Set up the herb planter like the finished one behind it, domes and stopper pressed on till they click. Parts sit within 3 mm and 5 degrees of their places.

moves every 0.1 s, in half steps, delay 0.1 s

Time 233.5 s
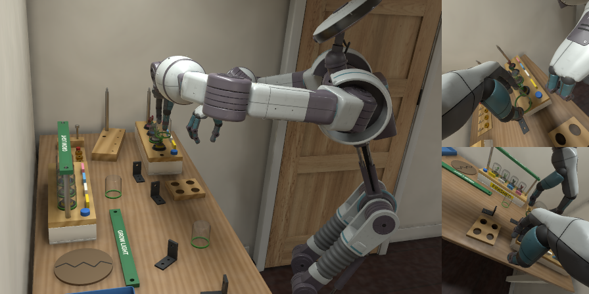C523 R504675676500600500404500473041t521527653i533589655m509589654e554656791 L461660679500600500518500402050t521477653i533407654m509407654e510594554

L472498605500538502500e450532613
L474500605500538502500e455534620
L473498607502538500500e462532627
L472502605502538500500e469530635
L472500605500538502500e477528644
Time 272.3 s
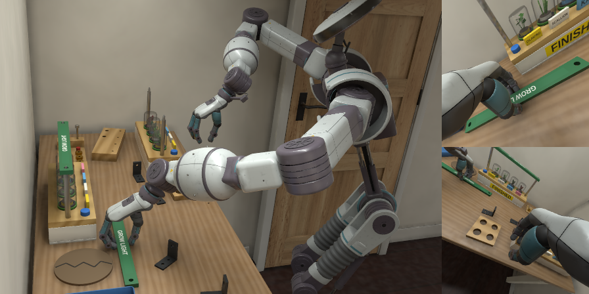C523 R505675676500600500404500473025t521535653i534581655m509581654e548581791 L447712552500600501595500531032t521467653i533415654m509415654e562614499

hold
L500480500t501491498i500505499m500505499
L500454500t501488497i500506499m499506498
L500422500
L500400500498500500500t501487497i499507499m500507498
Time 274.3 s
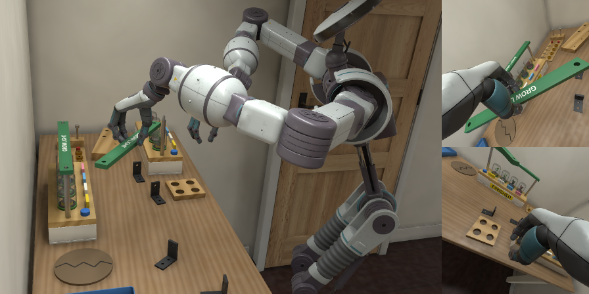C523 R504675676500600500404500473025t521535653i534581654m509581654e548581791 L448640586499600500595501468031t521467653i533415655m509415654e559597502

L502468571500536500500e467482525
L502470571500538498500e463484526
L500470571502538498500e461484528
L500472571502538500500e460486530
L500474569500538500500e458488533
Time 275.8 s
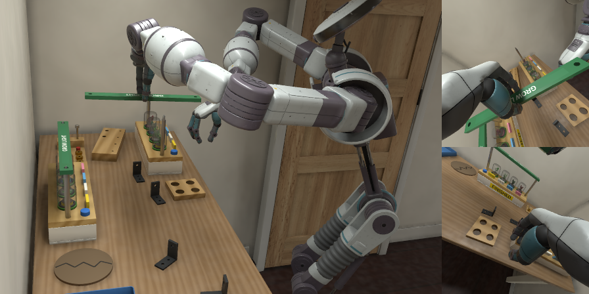C523 R504675676500600500404500473025t521535653i534581654m509581654e548581791 L449623643499600500519500402031t521467653i533415655m509415654e524589534

L500492571500538500500e454498567
L500494571500536500500
L502498571500536500500
L502500571500538500500
L502502569500538500500e460504580
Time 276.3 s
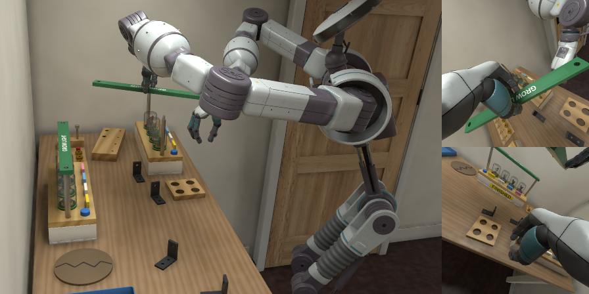C523 R504675676500600500404500473025t521535653i534581654m509581654e548581791 L449622662499600501485500401031t521467653i533415655m509415654e512591553

L502502571500538500500e463500585
L502504571500538500500e467500588
L502506571500538500500
L500508571500536500500
L500510571500536500500
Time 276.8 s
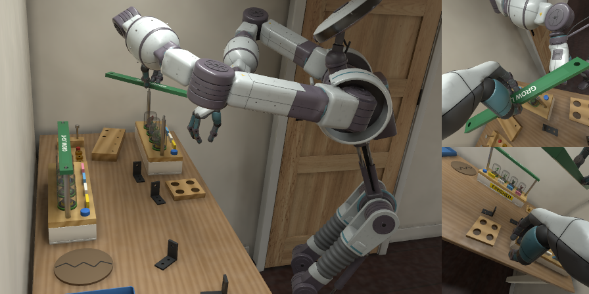C523 R504675676500600500404500473025t521535653i534581655m509581654e548581791 L449623679499600501454501411031t521467653i533415655m509415654e504592571

L502508571500538500500e481504600
L502510571498538502500e486500605
L502508571498538502500e491498610
L502508573500538500500e496498617
L502508571500538500500
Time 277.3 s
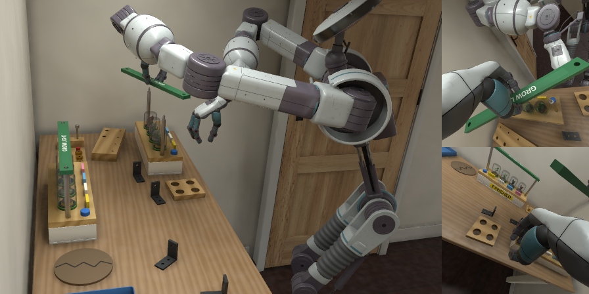C523 R504675676500600500404500473025t521535653i534581655m509581654e548581791 L449626698500600501427501432031t521467653i533415655m509415654e499593599

L502510571498536502500
L500514571498536502500
L500520571500536502500
L501544567500534502500
L502568557498530502500
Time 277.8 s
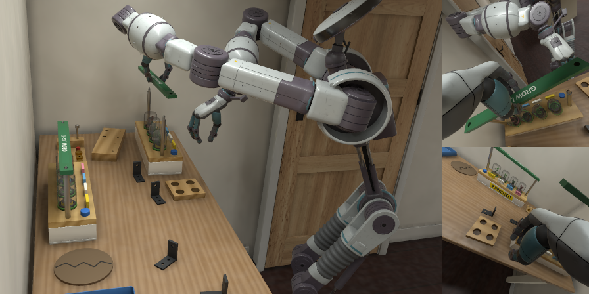C523 R504675676500600500404500473025t521535653i534581655m509581654e548581791 L450632718500600502407501463031t521467653i533415655m509415654e504596640

L502574535498518502500
L500562514498508502500e508524524
L496542497e498514498
L499524496
L500510498
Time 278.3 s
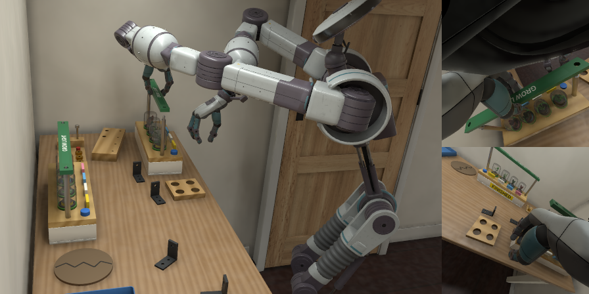C523 R504675676500600500404500473025t521535653i534581654m509581654e548581791 L450646723500600501404500472031t521467653i533415655m509415654e506601650

hold
L500500502
hold
hold
hold
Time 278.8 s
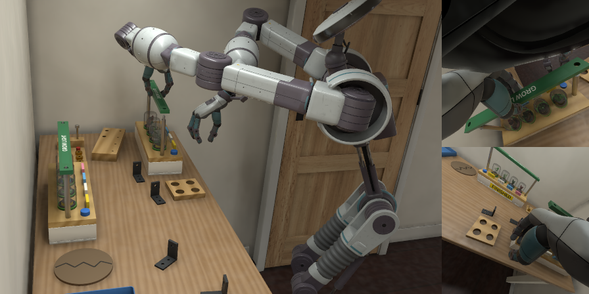C523 R504675676500600500404500473025t521535653i534581654m509581654e548581791 L450647723500600501404500471031t521467653i533415655m509415654e506602650

hold
hold
hold
L498506500
L498512500498498500500
L498516500
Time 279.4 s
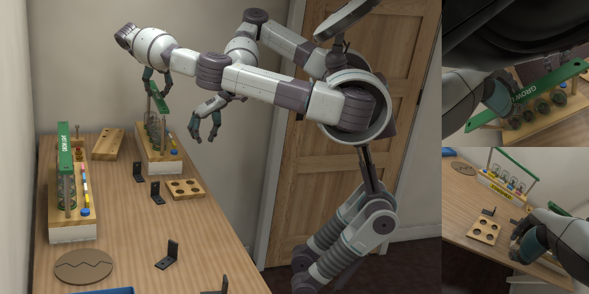C523 R504675676500600500404500473025t521535653i534581655m509581654e548581791 L450648723500600501404500471031t521467653i533415655m509415654e506602650

L498514502
L500512502
L502512500
L500514498
L500516498
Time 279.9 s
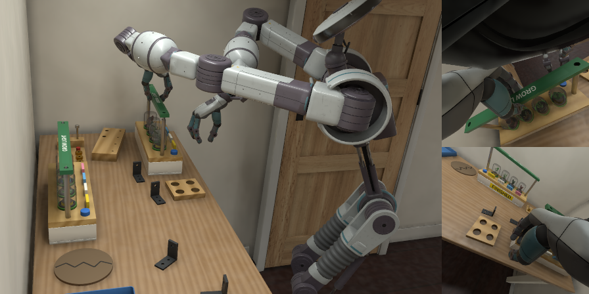C523 R504675676500600500404500473025t521535653i534581655m509581654e548581791 L449652723500600500404500471031t521467653i533415655m509415654e506604651

L500516500
L500514500
L500508500
hold
hold
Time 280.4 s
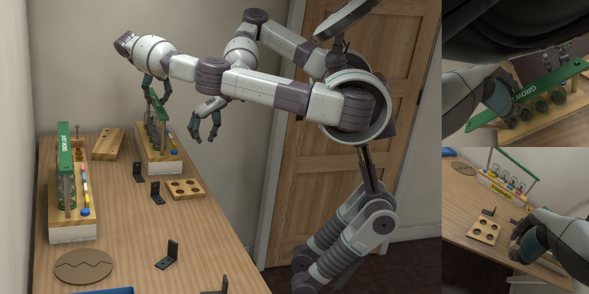C523 R504675676500600500404500473025t521535653i534581655m509581654e548581791 L449656723500600500404500471031t521467653i533415655m509415654e506607650

L500502500t501490498i500506499m500505499
Lt500497500i500502500m500502500
L500500500t500501500i500499500m500499500
hold
Li500499500m500499500
Lt500501500i500499500m500499500
Lt500502500i500497500m500497500
Lt500503500
Lm500499500
hold
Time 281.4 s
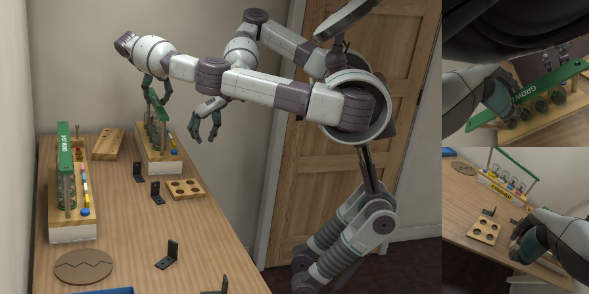C523 R504675676500600500404500473025t521535653i534581654m509581654e548581791 L449656723500600500404500471040t521472653i534411655m509411655e506607650

Li500501500
hold
hold
Lt501501500
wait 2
L500498500t500501500i500498500m500499500
L500484500t500502500i500497500m500498500
L502468500t500502500
L514452498500494500500
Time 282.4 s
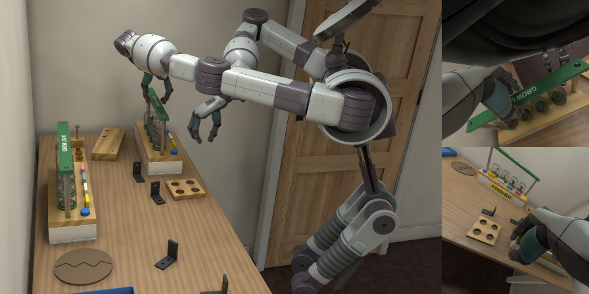C523 R504675676500600500404500473025t521535653i534581654m509581654e548581791 L449652723500600500404500470044t521474653i534409655m509410655e506605650

L531450495500488500500e476472425
L546456490500480500500
L561464488502474500500
L561474488504474499500
L550474492504480499500
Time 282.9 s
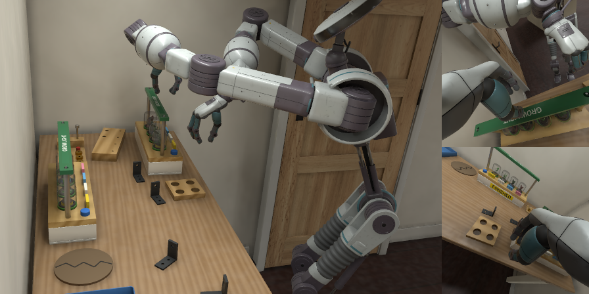C523 R504675675500600500404500473025t521535653i534581655m509581654e548581791 L461642721499600500411499454045t521474653i534409655m509410655e500601625

L535480498502486498500e492490454
L522488500500492498500e499490469
L510494500
hold
hold
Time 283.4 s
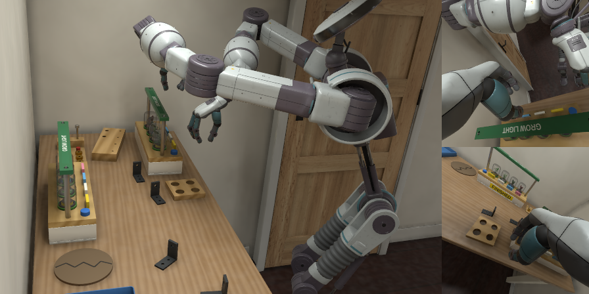C523 R504675676500600500404500473025t521535653i534581655m509581654e548581791 L467638721499600500415499448045t521474653i534409655m509410655e499599618

hold
hold
hold
hold
hold
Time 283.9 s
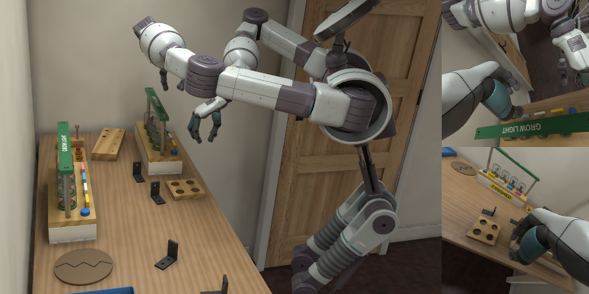C523 R504675676500600500404500473025t521535653i534581654m509581654e548581791 L467638721499600501415500448045t521474653i534409655m509410655e499599618

hold
hold
hold
hold
hold
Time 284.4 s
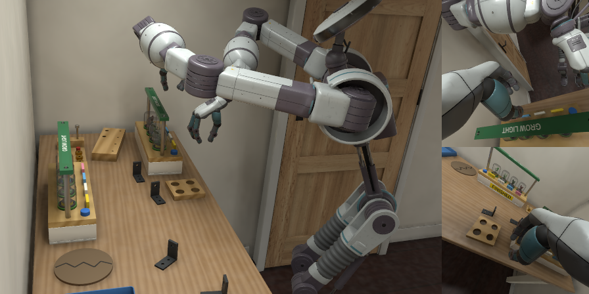C523 R504675676500600500404500473025t521535653i534581655m509581654e548581791 L467638721499600500415500448045t521474653i534409655m509410655e499599618

done
